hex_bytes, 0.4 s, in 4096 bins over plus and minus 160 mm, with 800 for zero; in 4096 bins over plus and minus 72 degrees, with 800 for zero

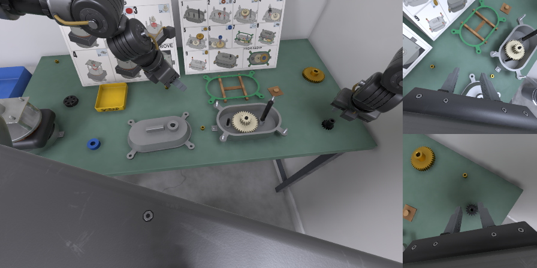R 479 507 379, 30 88 38, 78 0 -62, 36. L -75 437 449, 41 87 28, 56 0 -83, 48. Base. Head 16 60. Camera 592, 0 87 50, 100 0 0

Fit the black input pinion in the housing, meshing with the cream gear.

7AA7F5870800800800ABF7FA7F87FE800800800912800800800800800
